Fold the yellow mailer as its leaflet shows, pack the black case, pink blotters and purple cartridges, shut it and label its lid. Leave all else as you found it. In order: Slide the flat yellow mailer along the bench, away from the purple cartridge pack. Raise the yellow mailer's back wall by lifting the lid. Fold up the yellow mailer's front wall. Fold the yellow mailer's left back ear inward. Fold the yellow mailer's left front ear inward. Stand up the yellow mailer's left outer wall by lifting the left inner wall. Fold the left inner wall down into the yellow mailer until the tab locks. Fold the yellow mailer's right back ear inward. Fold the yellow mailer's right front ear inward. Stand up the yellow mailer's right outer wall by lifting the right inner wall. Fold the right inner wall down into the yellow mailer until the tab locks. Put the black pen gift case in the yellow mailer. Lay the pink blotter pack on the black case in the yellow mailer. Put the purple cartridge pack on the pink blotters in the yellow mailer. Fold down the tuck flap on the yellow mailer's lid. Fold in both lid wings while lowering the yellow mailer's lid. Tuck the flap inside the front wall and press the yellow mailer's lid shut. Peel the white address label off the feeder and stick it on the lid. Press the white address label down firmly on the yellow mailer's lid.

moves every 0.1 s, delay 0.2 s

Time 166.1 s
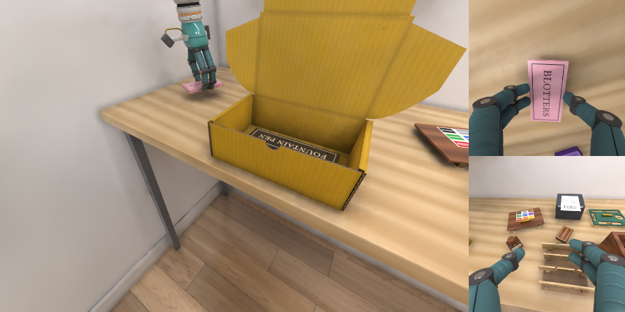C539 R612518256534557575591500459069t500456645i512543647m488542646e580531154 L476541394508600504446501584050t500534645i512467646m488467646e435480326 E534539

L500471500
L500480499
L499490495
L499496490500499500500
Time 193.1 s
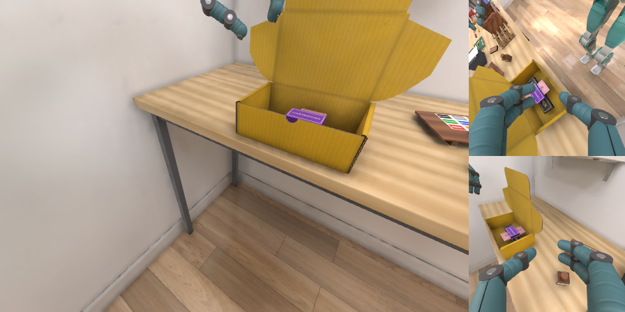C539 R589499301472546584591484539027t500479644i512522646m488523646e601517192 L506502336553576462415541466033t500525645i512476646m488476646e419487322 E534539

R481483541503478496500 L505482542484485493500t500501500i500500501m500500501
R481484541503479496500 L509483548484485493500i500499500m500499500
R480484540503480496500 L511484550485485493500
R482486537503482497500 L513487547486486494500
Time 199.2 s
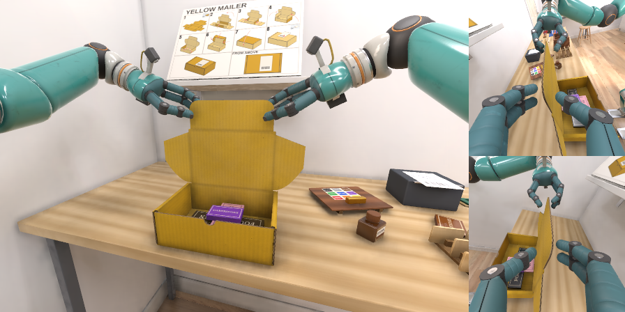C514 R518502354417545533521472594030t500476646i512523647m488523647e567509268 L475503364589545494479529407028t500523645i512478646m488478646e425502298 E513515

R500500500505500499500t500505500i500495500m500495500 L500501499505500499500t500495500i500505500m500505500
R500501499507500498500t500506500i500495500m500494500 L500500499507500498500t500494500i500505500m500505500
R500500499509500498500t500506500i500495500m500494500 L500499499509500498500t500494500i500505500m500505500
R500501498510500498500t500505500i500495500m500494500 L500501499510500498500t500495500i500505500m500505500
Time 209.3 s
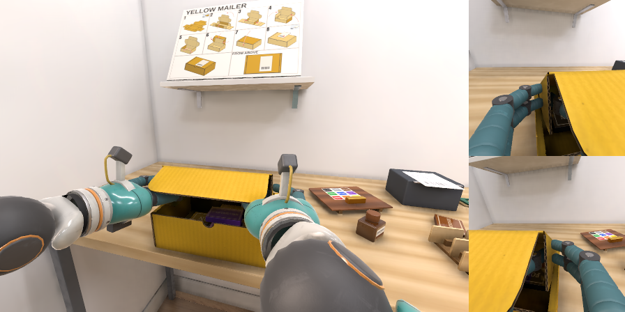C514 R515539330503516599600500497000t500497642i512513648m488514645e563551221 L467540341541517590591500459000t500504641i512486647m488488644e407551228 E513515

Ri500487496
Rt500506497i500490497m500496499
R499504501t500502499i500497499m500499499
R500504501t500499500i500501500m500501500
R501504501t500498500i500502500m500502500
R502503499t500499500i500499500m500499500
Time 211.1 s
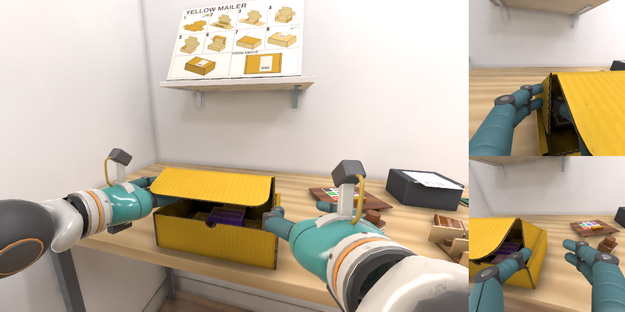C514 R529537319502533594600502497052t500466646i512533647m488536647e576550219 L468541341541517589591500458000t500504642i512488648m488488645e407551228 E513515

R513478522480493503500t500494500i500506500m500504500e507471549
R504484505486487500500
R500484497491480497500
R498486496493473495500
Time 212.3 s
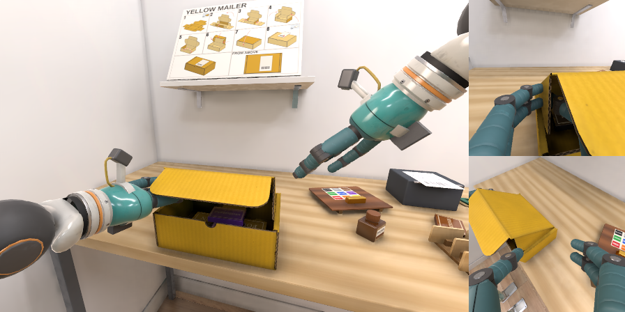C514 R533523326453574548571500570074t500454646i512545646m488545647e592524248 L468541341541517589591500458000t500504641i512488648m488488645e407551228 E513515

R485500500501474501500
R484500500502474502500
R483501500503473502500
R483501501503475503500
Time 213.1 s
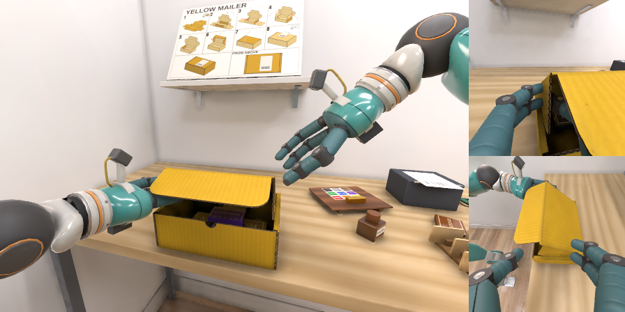C515 R522522325431571511513497599074t500454646i512545646m488545647e586517257 L468541341541517589591500458000t500504642i512488649m488488645e407551227 E513515

R484502501t500503500i500496501m500497500
R468503501t500504500 Lt500488493m500507498
R464504501499500500500t500503500m500497500
R471504500t500505500i500496500m500496500
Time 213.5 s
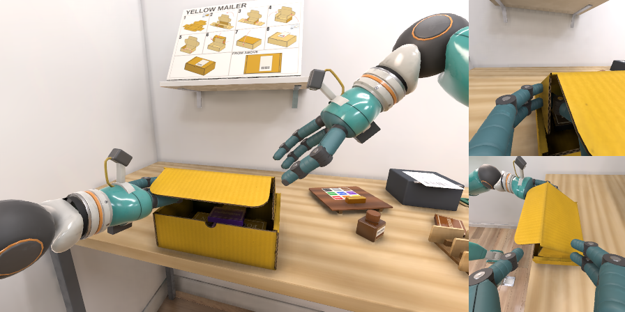C514 R517523325431571511513497599071t500455646i512544646m488544647e583517259 L467541341541517589591500458000t500504642i512487649m488488645e407551228 E513515

R480505499t500510499i500492499m500492499
R487506498499500501500t500502500i500498500m500497500
R494507497497499502500
R498507498496499502500 Lt500491495i500507498m500506498
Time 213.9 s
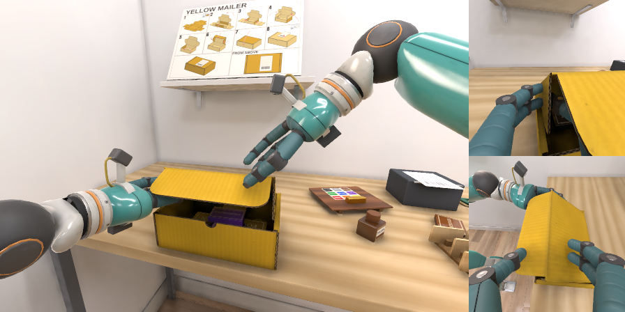C514 R506525325431571510513498599058t500463645i512537646m488538646e577518260 L468541341541517589591500458000t500504642i512487649m488488645e407551227 E513515

R500504499497500501500i500501500m500501500 L499502499t500497498i500502499m500502499
L498502497t500501500i500499500m500499500
L497501495500501500500t500502500i500498500m500498500
L496501490t500500499i500499500m500499500
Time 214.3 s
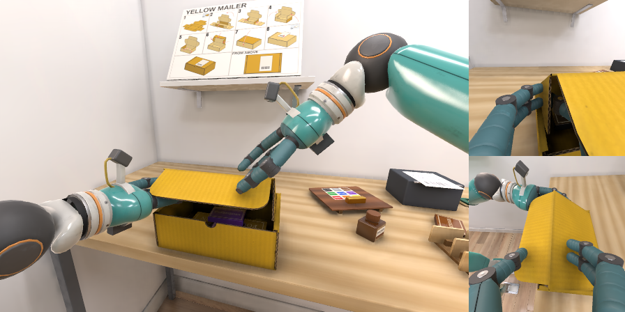C514 R505526324429570507513503599061t500460646i512539647m488539646e577519260 L467541341541517589591500458001t500505642i512487649m488488645e407551227 E513515

R500500500 L493500481t500501500i500499500m500498500
R500499501499500501500 L491499474t500507501i500493499m500493500
L489498472t500513502i500491498m500493501e487494473
R500499501499500500500t500503500i500497500 L489498475t500510502i500496498m500498501
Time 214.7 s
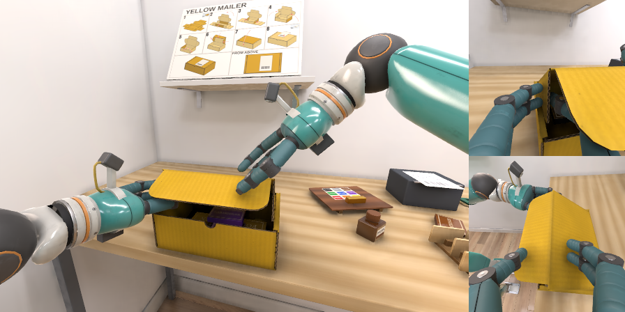C515 R505527324429570507513503599062t500460646i512539647m488539646e577519260 L465541335542518589590500457005t500508642i512485649m488486645e404550219 E513515

Rt500505500m500496500 L490497486497499501500t500514502i500492498m500492501
R500501501501500499500t500506499i500496499m500495500 L489495497494498503500t500511502i500492499m500492501
R500502501503499498500 L487491502490497504500t500509501m500492500
R500502500505499498500t500499500i500499500m500497500 L486489503487496505500i500496500
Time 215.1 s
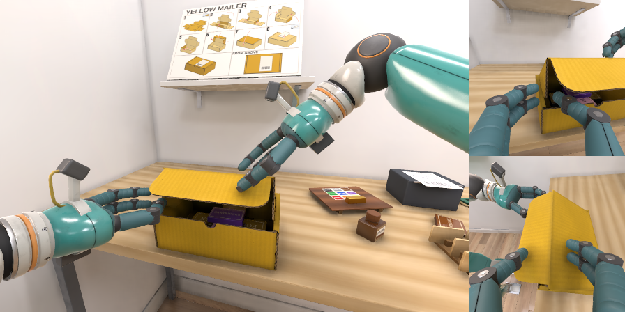C514 R505526325429570506513504599057t500463646i512537647m488539647e577518261 L461540326541521589591500458027t500522645i512477647m488479646e399548214 E513515

R500502499506500497500 L485488504485495506500i500499500
R500503499507500497500i500501501m500498500 L486489504485495507500t500501500m500499500
R500503500508499496500t500498500 L489491503488496505500e492492532
R500504500509499496500t500504500i500496500m500499500 L492494502492497504500
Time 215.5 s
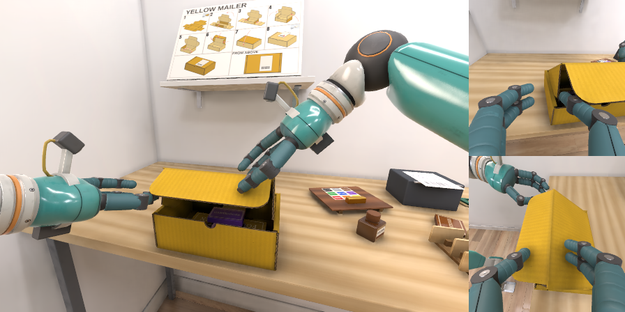C514 R505527325432572511512496599055t500464645i512535646m488537647e578519259 L455536328533540585593499464039t500528645i512472647m488473646e396545226 E513515

R500504500509500496500t500505500i500495500m500501500 L496498501496499502500
R500504500510500496500t500501500i500499500m500499500 L499499501
R500504500512499496500t500505499i500497499m500495499 L499500500499500500500
R500505501514499496500t500507499i500495499m500492499
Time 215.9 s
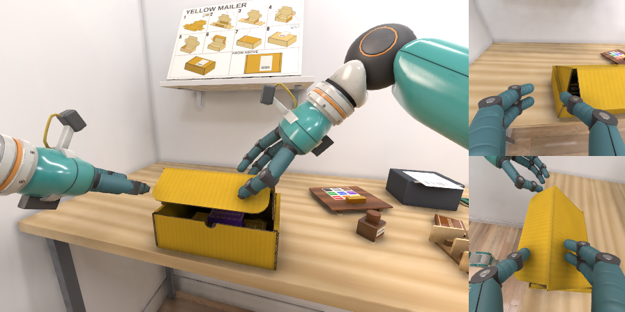C514 R505528325436574520511482598051t500466646i512533647m488536647e579521257 L452534328529550582594500466039t500529645i512472647m488473646e394543232 E513515

R501506501514499496500t500508499i500494499m500492499
R501505501514499496500t500505500i500496500m500495500
R501505501513499496500t500504500i500497500m500494500
R500505502513499497500t500504500i500497500m500494500
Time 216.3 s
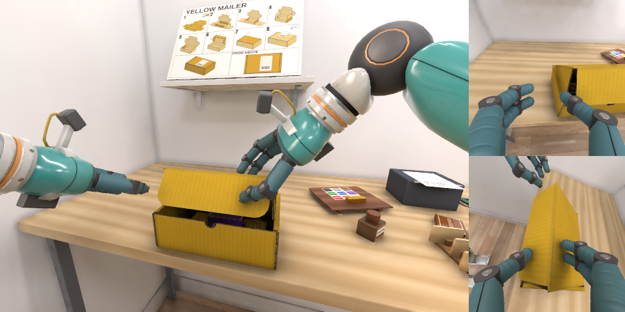C514 R505530325439572534507462592042t500471645i512528646m488531646e582524253 L452534328529550581594500467039t500529645i512472647m488473646e394543232 E513515

R501505503513498497500t500504499m500494499
R501504503513498497500t500504499i500497500m500495499
R501504502513498497500t500504499m500494499
R501505501513498498500i500497500
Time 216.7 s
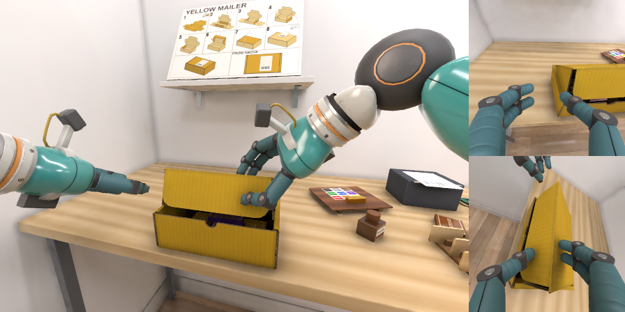C514 R505531326442567546503445583036t500474645i512525646m488528646e584528249 L452534328529550581594500467039t500529645i512472647m488473646e393543232 E513515

R501507500513497498500t500503500
R501508499514497499500t500503500i500497499
R500509499513497499500i500497499m500497500
R500510498511498499500i500496499
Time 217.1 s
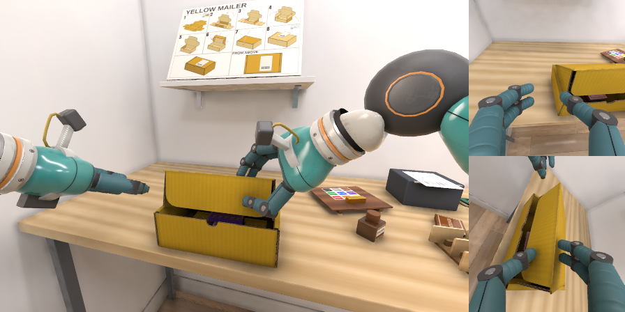C514 R506533326442559556498430571033t500475644i512524646m488525646e587532243 L452534328529550581594500467039t500529645i512472647m488473646e394543232 E513515

R499509498507499500500t500503500m500497500
R499509497503500501500i500495499
R499509497502501501500t500504499m500495499
R499508497t500505499i500494499m500494499
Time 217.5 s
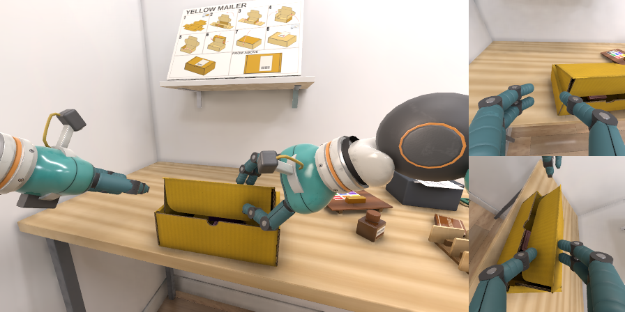C514 R505536325441551562496421561031t500476645i512524646m488525646e587536238 L452534328529550581594500467039t500529645i512472647m488473646e394543232 E513515

R499505498t500504499i500496499m500495499
Rt500503499m500496499
Rt500501500i500499500m500497500
Rt500500501
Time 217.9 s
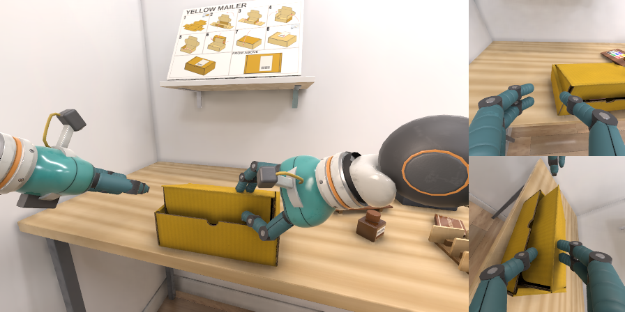C514 R505539324441549564497420560030t500477645i512523646m488525646e587537236 L452534328529550581594500467039t500529645i512472647m488473646e394543232 E513515

R500501500m500498500
R500501500t500499500i500499500
R500500500498500501500m500499500
R499497499493502503500t500500499i500499500
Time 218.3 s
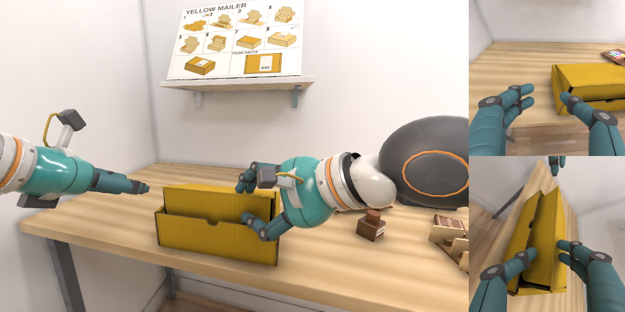C514 R505539324441550564498420560032t500476646i512523646m488526647e587537236 L452534328529550581594500467039t500529645i512472647m488473646e393543232 E513515

R499495499489505505500t500499500i500501500m500501500
R499494499487506506500t500499500i500503500m500502500
R499495498487506506500t500497500i500505500m500503500
R499495498487506506500t500495500i500506500m500505500
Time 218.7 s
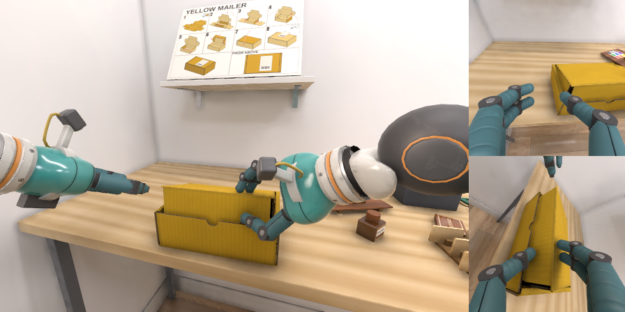C515 R505538323441554560504428569034t500474645i512523646m488527647e585537238 L452534328529550581594500467039t500529645i512472647m488473646e394543232 E513515

R499496497487507506500t500492500i500508500m500506499
R500497498488507506500
R500498498488507507500
R500499498488508507500i500502500
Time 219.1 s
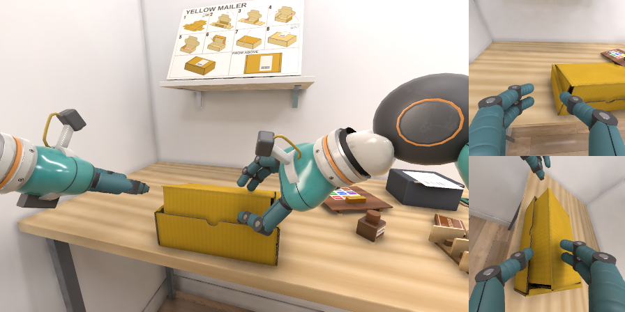C515 R505536322441560555517443580047t500468645i512531647m488532647e582537240 L452534328529550581594500467039t500529645i512472647m488473646e394543232 E513515

R499499498489508507500
R499499498489508507500
R500500498489508507500
R499501497489508507500
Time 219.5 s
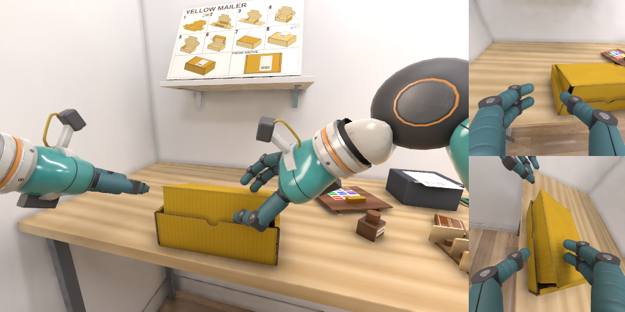C515 R505535321441562551532460586051t500465645i512533646m488534646e578537241 L452534328529550581594500467039t500529645i512472647m488473646e394543232 E513515

R499502497489509507500t500497500i500503500m500500501
R499503498489510508500m500499500
R498505498489511508500t500498500i500502500
R497507499490511508500
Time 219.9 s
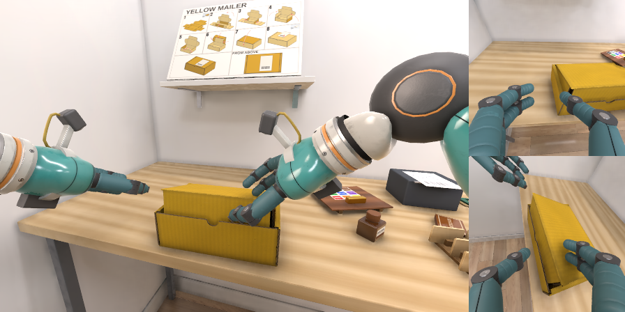C515 R504535320440564548546478586055t500464645i512534646m488538647e574539240 L452534328529550581594500467039t500529645i512472647m488473646e394543232 E513515

R496508499492510507500
R497509499494507505500m500496499
R498510499496504503500
R499511499498502502500
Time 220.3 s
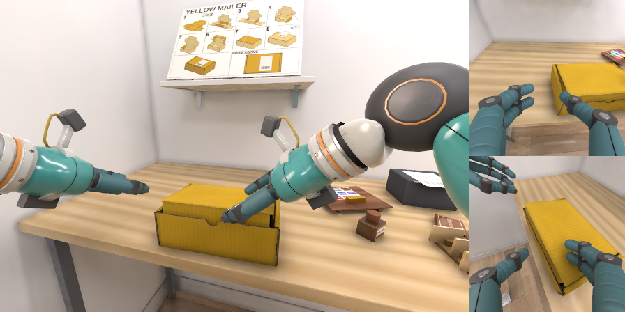C515 R503538320441564549560495580057t500463645i512536646m488538647e570542237 L452534328529550581594500467039t500529645i512472647m488473646e394543232 E513515

R499511499498502501500m500496500
R499509499498501501500
R500506500499501501500
hold
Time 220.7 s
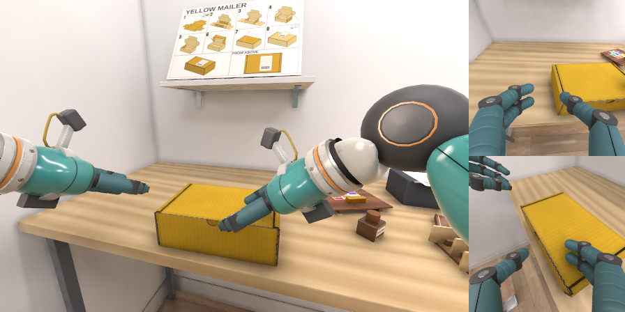C514 R503542320441564549563499578056t500463645i512536646m488536646e569544235 L452534328529550581594500467039t500529645i512472647m488473646e393543232 E513515

R500503500
R500497500m500497501
R500486500
R500470500
